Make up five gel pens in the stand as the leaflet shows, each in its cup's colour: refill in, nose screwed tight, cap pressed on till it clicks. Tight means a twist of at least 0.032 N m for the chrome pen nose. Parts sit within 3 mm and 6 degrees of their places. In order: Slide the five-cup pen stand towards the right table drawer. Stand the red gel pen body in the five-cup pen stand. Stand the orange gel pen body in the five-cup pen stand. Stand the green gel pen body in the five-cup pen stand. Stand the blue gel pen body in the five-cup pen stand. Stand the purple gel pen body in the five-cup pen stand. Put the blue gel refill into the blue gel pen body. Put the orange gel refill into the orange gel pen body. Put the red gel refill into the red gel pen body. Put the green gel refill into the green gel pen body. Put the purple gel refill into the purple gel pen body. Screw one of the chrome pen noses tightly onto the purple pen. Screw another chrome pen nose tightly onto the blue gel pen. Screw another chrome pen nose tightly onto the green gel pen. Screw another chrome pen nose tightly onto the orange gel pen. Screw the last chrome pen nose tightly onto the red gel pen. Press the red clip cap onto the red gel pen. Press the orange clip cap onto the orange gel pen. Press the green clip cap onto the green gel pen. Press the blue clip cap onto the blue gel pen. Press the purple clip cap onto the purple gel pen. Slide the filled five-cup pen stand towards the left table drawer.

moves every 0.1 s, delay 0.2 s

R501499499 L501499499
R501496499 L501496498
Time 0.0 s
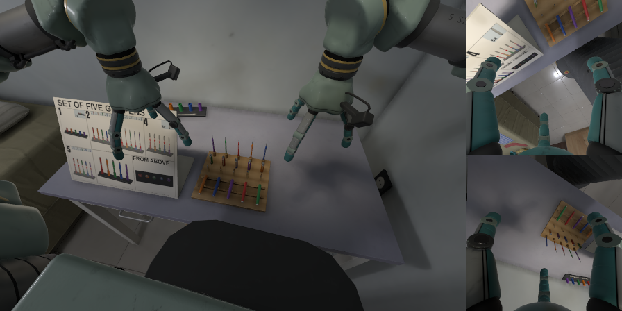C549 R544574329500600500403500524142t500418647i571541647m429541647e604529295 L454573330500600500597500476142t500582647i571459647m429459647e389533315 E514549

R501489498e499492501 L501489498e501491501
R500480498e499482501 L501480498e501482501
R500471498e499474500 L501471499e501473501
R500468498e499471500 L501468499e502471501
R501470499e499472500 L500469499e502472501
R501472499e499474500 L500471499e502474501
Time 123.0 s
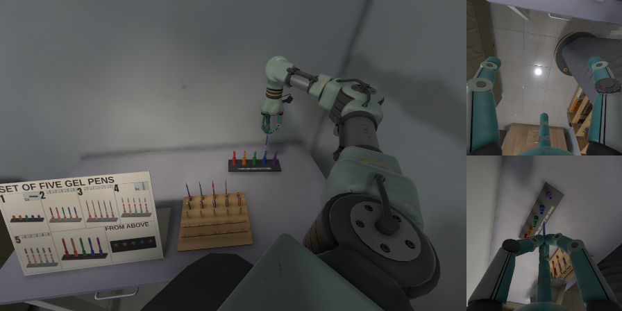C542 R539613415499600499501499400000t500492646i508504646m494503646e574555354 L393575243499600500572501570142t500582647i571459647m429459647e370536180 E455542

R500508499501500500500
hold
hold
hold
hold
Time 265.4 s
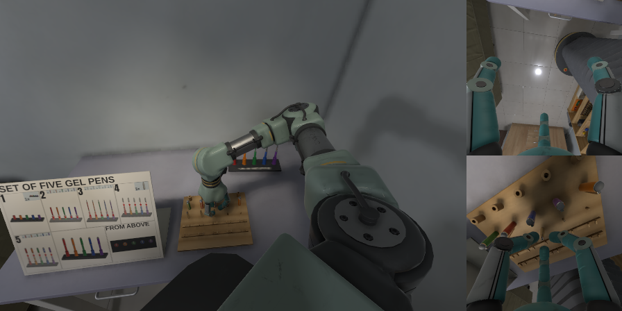C542 R484651344501600499561499421020t500482647i516509646m485509646e548570360 L393575243500600500572500570142t500582647i571459647m429459647e370535180 E455542

R501510499501499501500
hold
hold
R500499499500500500500
hold
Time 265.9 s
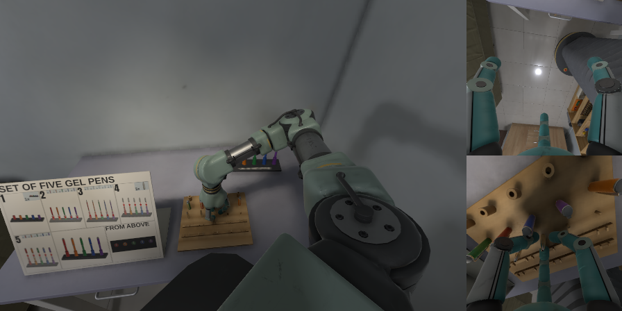C542 R484657344500600500562500421020t500482647i516509646m485509646e548573360 L393575243500600500572500570142t500582647i571459647m429459647e370535180 E455542

hold
hold
Rt500505500i496498500m504497500
hold
Rt500505500i496498500m504497500
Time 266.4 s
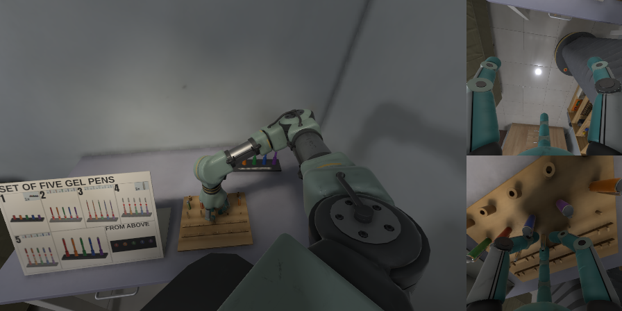C542 R484657344500600500562500421019t500483647i515508646m485509647e548573360 L393575243500600500572500570142t500582647i571459647m429459647e370535180 E455542

Rt500505500i496498500m505498500
Rt500505500i496498500m504498500
Rt500505500i496498500m505498500
Rt500500499i496498500m500499500
Rt500504498i496498498m505497497
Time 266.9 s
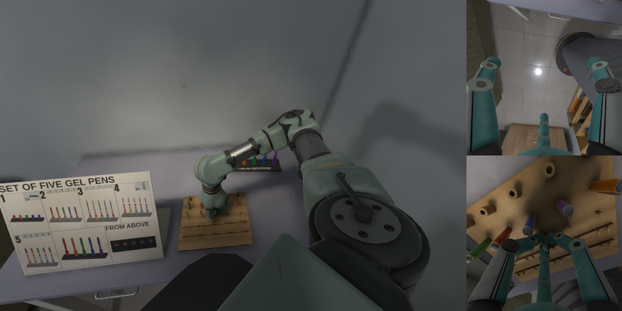C542 R484657344500600500562500421006t500489647i510506647m490506647e548573360 L393575243500600500572500570142t500582647i571459647m429459647e370535180 E455542

Rt500510495i489494493m512493493
Rt500515492i484491489m518490488
Rt500515492i484490489m518489488
Ri484491489
hold
